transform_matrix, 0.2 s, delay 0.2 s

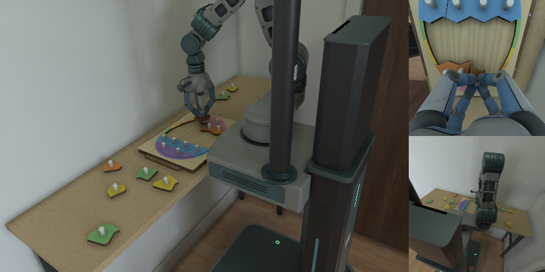R 366 -77 875, 0 -1 -100, 73 -69 1, 9, tips 0 -14 157, 15 0 157, 0 14 157, -13 0 157. Base. Camera -339 800 1454, 53 -67 -52, -81 -58 -8
matrix: 0.687 0.727 -0.003 0.366 0.727 -0.687 -0.011 -0.077 -0.010 0.005 -1.000 0.875; gripper: 0.009; thumb: 0.000 -0.014 0.157; index: 0.015 0.000 0.157; middle: 0.000 0.014 0.157; ring: -0.013 0.000 0.157
base: 0.000 0.000 0.000

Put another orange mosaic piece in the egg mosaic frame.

matrix: 0.685 0.728 -0.004 0.366 0.728 -0.685 -0.004 -0.067 -0.006 0.000 -1.000 0.855; gripper: 0.000; thumb: 0.000 -0.009 0.154; index: 0.004 0.000 0.152; middle: 0.000 0.003 0.151; ring: -0.003 0.000 0.151
